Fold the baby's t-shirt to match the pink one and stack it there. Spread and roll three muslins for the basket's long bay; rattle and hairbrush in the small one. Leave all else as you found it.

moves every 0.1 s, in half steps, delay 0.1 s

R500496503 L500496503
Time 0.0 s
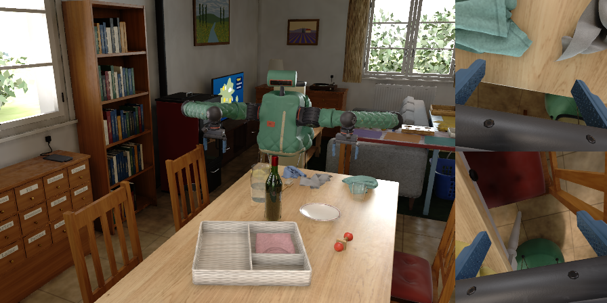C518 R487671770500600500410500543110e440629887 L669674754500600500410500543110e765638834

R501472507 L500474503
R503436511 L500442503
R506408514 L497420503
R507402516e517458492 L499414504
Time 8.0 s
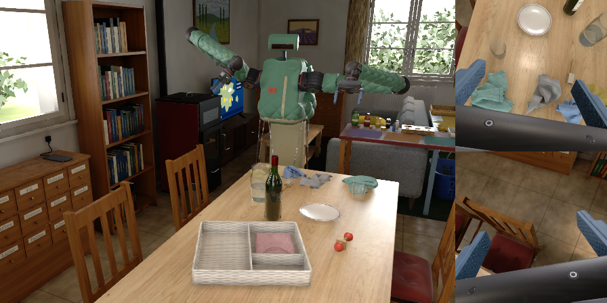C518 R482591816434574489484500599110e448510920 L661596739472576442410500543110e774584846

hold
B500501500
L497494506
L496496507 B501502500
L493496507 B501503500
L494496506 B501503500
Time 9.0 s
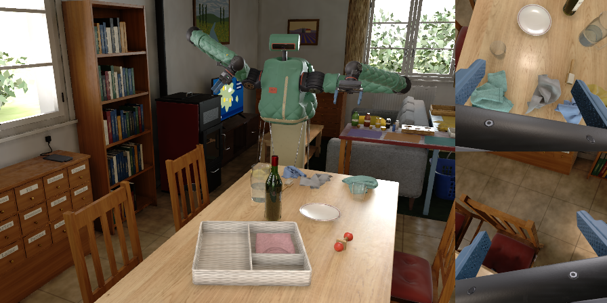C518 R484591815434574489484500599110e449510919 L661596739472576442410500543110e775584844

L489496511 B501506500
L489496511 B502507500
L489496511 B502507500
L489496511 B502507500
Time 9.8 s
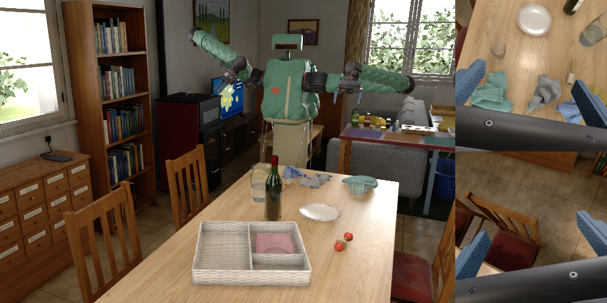C518 R488591811434574489484500599110e454510915 L660596739472576442410500543110e779583839

L486496517 B503510500
L484496516 B503510500
L482496516 B503511500
L480496517 B503511500
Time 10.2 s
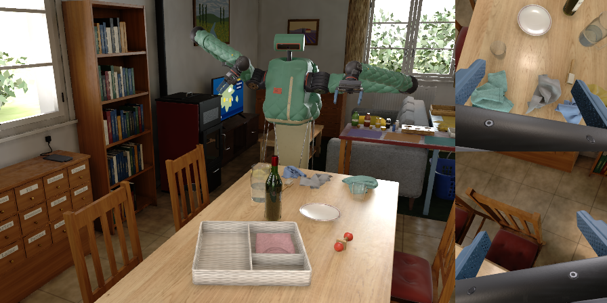C518 R492591808434574489484500599110e457510912 L661596739472576442410500543110e781582835

L480494520 B503511500
L480496520 B503512500
L480496520 B503512500
L480496520e489482486 B503512500
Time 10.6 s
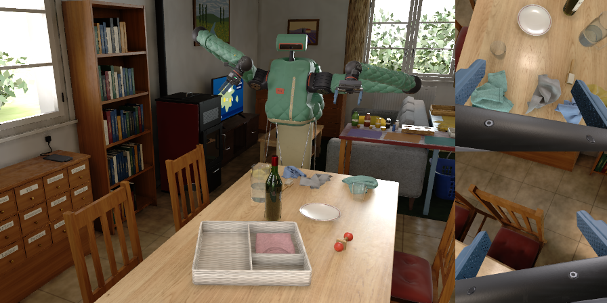C518 R495591805434574489484500599110e461510909 L661596739472576442410500543110e784581830

L477496520 B503513500
L477496520 B503514500
L477498523 B504514500
L477496523 B504514500
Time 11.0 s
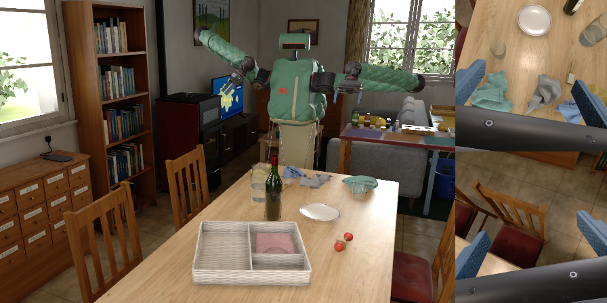C518 R499591802434574489484500599110e465510905 L660596739472576442410500543110e787579825

L476496521 B503514500
L476496521 B503515500
L476494524 B504515500
L476496524 B504515499
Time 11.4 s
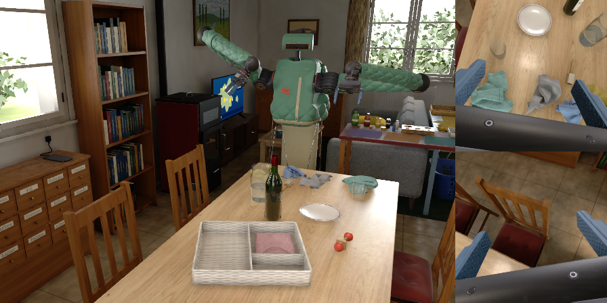C518 R505591797434574489484500599110e470510901 L661596739472576442410500543110e791577819

L475498523 B504515500
L475498523 B504516500
L473496524 B504516500
L475496525 B504516500
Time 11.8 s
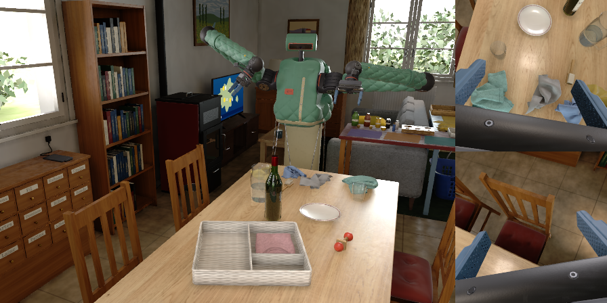C518 R509591793434574489484500599110e475510897 L661596739472576442410500543110e793575811

L473496527 B505517500
L473496524 B505516500
L472496525e479476479 B504517500
L472496525 B504517500
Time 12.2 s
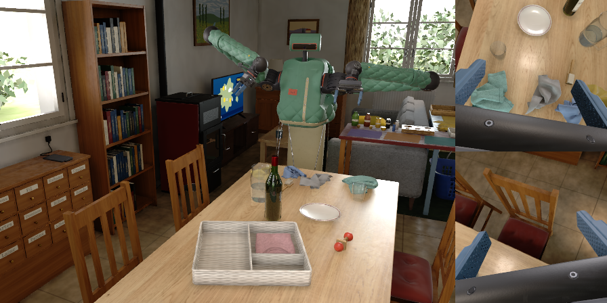C518 R515591788434574489484500599110e481510892 L661596739472576442410500543110e796573803

L473494527 B504517500
L473496527 B504517500
L470496527 B505517500
L472498525 B505517500
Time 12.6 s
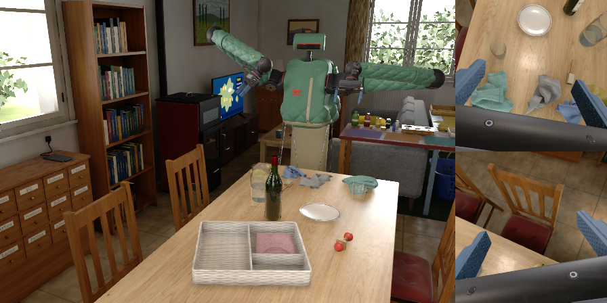C518 R521591783434574489484500599110e487510887 L661596739472576442410500543110e799569795

L470498524 B504518500
L472496525 B504518499
L473496527 B505517500
L472496528 B505517500
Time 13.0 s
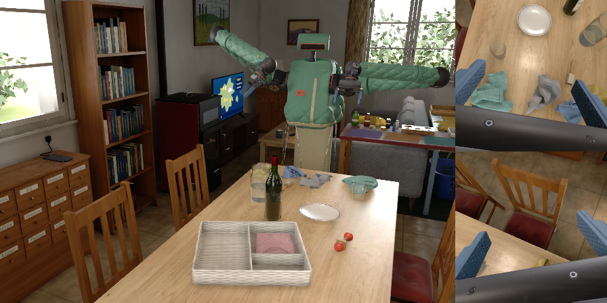C518 R527591778434574489484500599110e493510882 L660596739472576442410500543110e800566786

L470496527e472476477 B505518500
L472498525 B504518500
L472496525 B504517500
L473496527 B505517500
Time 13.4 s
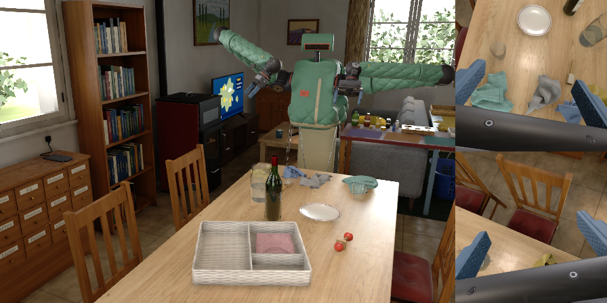C518 R533591773434574489484500599110e499510877 L661596739472576442410500543110e801561777

L470496527 B505518500
L472498525 B504517500
L473496524 B504517500
L473496527 B505517500
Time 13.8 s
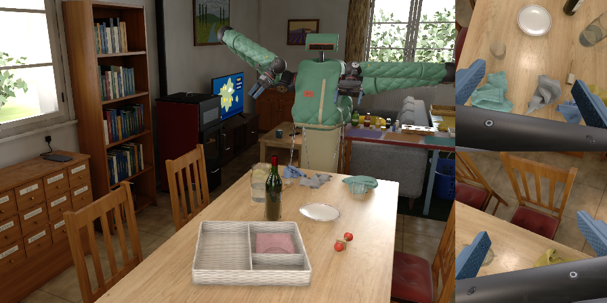C518 R539591768434574489484500599110e504510872 L661596739472576442410500543110e801558768

L473496527e467478479 B505517500
L472498525e465478479 B504517500
L472496525e465480479 B504516500
L475496525 B504516500
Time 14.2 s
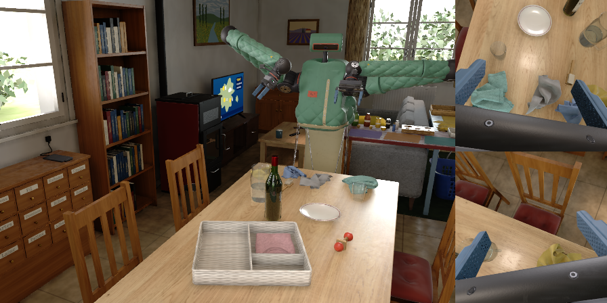C518 R544591764434574489484500599110e510509867 L661596738472576442410500543110e801553759

L472496525 B504516500
L475498523 B504516499
L476496524 B504516500
L476496524 B504515500
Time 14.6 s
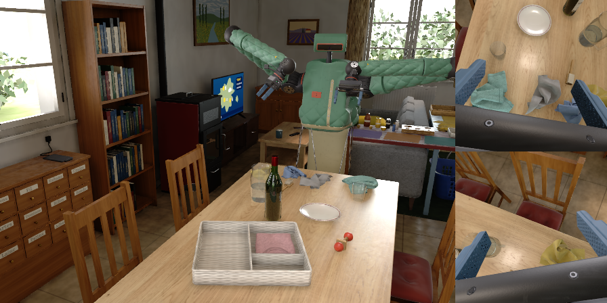C518 R549591760434574489484500599110e516510863 L660596739472576442410500543110e800549751

L477498523 B504515500
L475498523e463484483 B504515500
L476496521e466482486 B504514500
L477496523 B504514500
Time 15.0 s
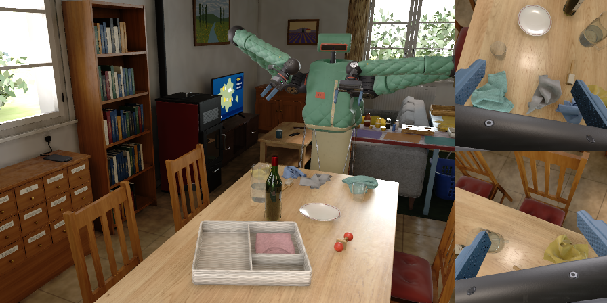C518 R555591755434574489484500599110e521510859 L661596738472576442410500543110e798546744

L477496523 B503514500
L479498521 B503513500
L479496521 B503513500
L479496521 B503513500
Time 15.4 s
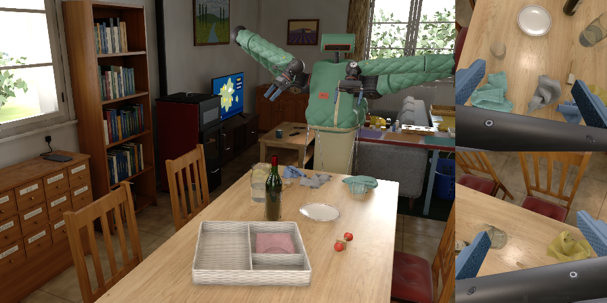C518 R559591751434574489484500599110e525510855 L661596738472576442410500543110e796542738

L480496520 B503513500
L482498518 B503512500
L482498518e469490489 B503511500
L482498518e470488490 B503511500
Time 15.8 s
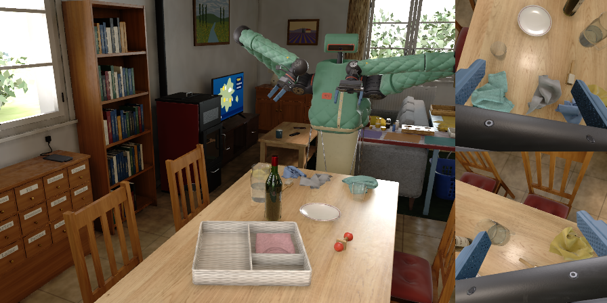C518 R564591747434574489484500599110e530510851 L661596738472576442410500543110e795540732

L480496520 B503511500
L483498517 B503510499
L484498516 B503510500
L484498516 B502509500
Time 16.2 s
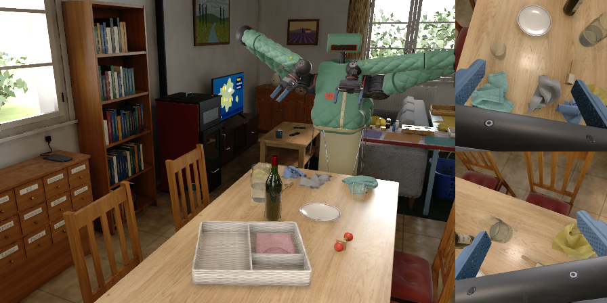C518 R567591745434574489484500599110e533509848 L661596739472576442410500543110e792537727

L486496514 B502509500
L486496514 B502509500
L487496513 B502508500
L489498511 B502507500
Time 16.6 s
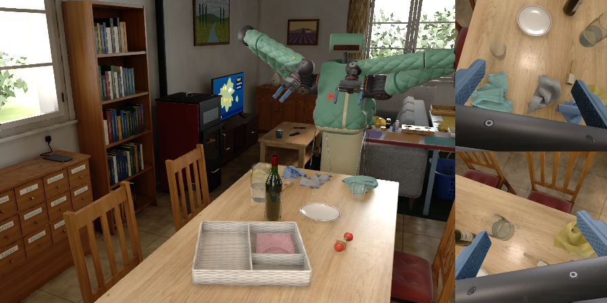C518 R570591742434574489484500599110e536509846 L661596738472576442410500543110e791535724

L489496511 B502507500
L489496511 B502506500
L490498513 B502505500
L492498511 B501505500
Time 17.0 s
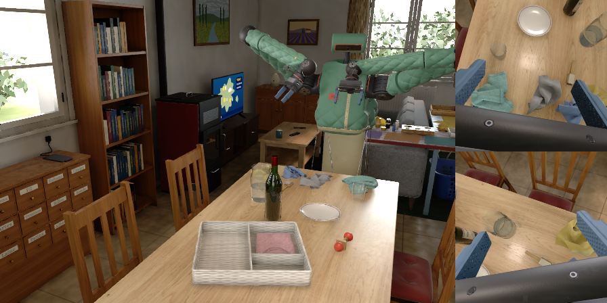C518 R572591740434574489484500599110e539509844 L661596738472576442410500544110e789534721

L493498510 B501505500
L494496508e489498497 B501504500
L496496507 B501504500
L496496507 B501503500
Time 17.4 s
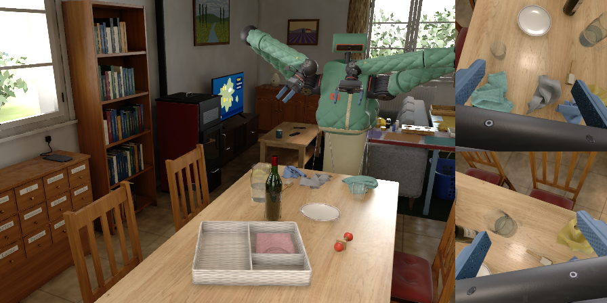C518 R574591738434574489484500599110e540509842 L661596738472576442410500544110e788532719

L496498507 B501503500
L494498506
hold
B500501500
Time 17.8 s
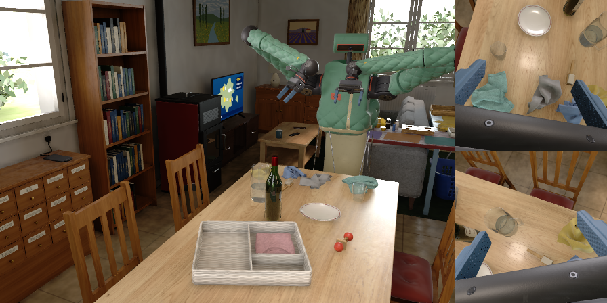C518 R575591737434574489484500599110e541509841 L661596738472576442410500544110e788532718

hold
hold
L500498503
hold
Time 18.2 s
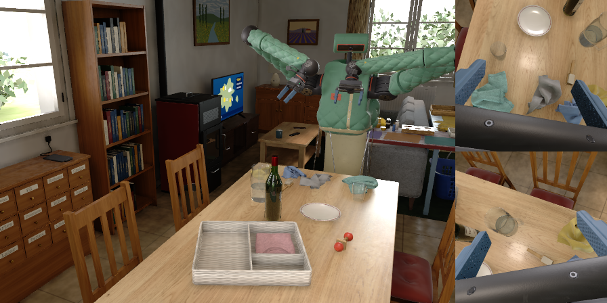C518 R575591737434574489484500599110e541509841 L661596738472576442410500544110e788532718

hold
hold
R507502462504490493500 L516520501510500496500
R517508421510480487500 L530542499520500492500
R521512402511476486500e517528429 L537552494525500489500
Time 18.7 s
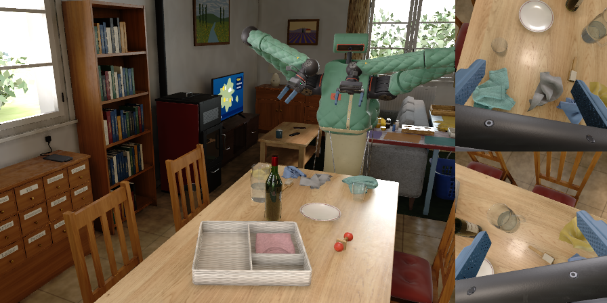C518 R576591732437577488479499598110e542510839 L663599738474580446410500543110e789533718

R520510401511474486500e517530432 L537552494525500489500
R520508404510474484500e516536431 L537550500524500487500
R520508407510474484500e517540429 L537548503524500487500
R517508409510474484500e520542426 L534548503524500487500
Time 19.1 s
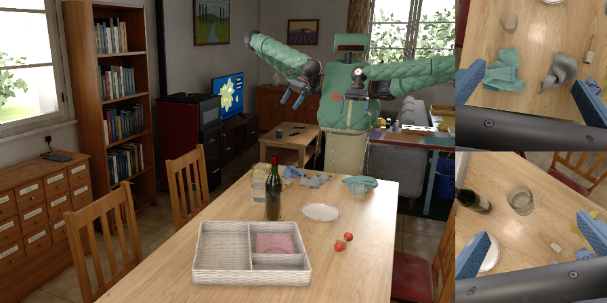C518 R580594713447584485463493593110e545516827 L669609737480589459410500543110e797542717

R517510407510474484500e523546424 L533548501525500489500
R517508404510474484500e527548422 L534548500525500489500
R518510405510474484500e531552421 L535550499524498487500
R518508405510474484500e535556419 L534548500524500487500
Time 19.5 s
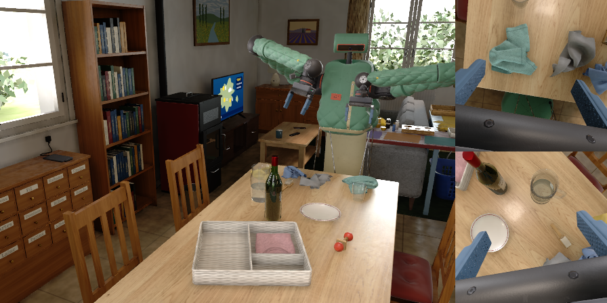C518 R584597690462591484444491582110e549523813 L678622736490597479410500543110e803550717

R517508407510474484500e540558418 L533546501525500489500
R517508409510476484500 L533546501525500489500
R518508411508476486500 L534546503524500487500
R518508408510474484500 L534546500524500487500e511534497
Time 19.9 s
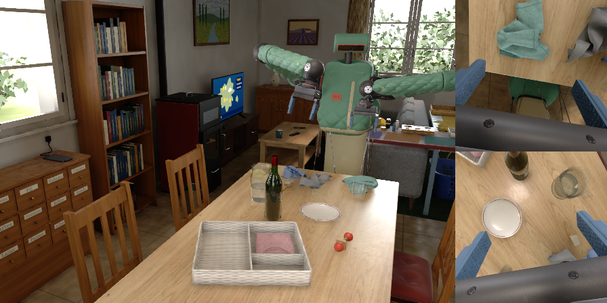C518 R588599671474595486431492572110e556532798 L684631736497600495410500544110e808557717

R518506408510474484500 L534546500523500489500e510530499
R518508408510474484500 L534546500523498489500
R516508414508476486500 L533542501523498489500
R514506429507480490500 L527534501520500492500
